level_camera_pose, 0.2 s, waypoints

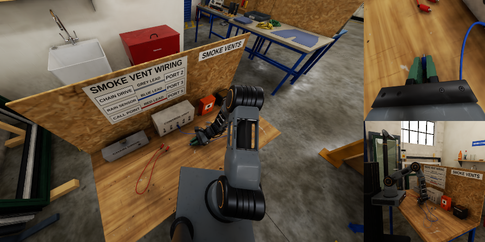R 75 732 349, -76 60 -23, -29 0 96, 12. Base. Head 6 54. Camera 755, 0 81 58, 100 0 0
R519683337424560477471500596012 B500500500 E500500

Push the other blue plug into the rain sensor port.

R519683338424560477471499596000 E499500
